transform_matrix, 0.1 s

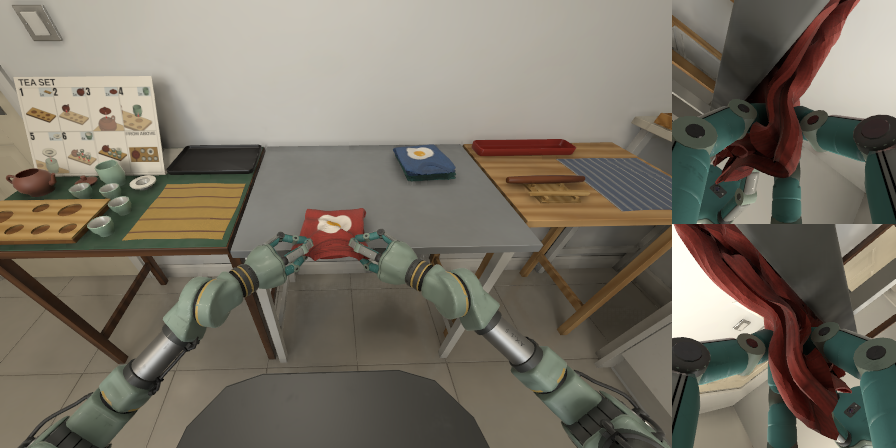R 552 -61 30, 70 69 -16, -70 63 -35, 4, tips 0 -11 143, 10 5 143, -8 3 142. L 551 57 30, 72 -67 -15, 67 64 36, 4, tips 0 9 144, 10 -6 145, -9 -2 144. Base. Camera 108 -2 486, 75 -2 -67, -3 -100 0
right matrix: 0.149 -0.696 0.703 0.552 -0.357 0.625 0.694 -0.061 -0.922 -0.354 -0.155 0.030; gripper: 0.004; thumb: 0.000 -0.011 0.143; index: 0.010 0.005 0.143; middle: -0.008 0.003 0.142
left matrix: 0.146 0.674 0.724 0.551 0.368 0.642 -0.672 0.057 -0.918 0.365 -0.155 0.030; gripper: 0.004; thumb: 0.000 0.009 0.144; index: 0.010 -0.006 0.145; middle: -0.009 -0.002 0.144
base: 0.000 0.000 0.000

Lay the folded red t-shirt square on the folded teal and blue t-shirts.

right matrix: 0.106 -0.724 0.681 0.554 -0.353 0.613 0.706 -0.063 -0.930 -0.315 -0.191 0.037; gripper: 0.016; thumb: 0.000 0.009 0.131; index: -0.017 -0.009 0.122; middle: 0.016 -0.009 0.123
left matrix: 0.090 0.682 0.726 0.551 0.372 0.653 -0.659 0.058 -0.924 0.329 -0.194 0.037; gripper: 0.024; thumb: 0.000 -0.012 0.130; index: -0.021 0.012 0.119; middle: 0.020 0.012 0.120
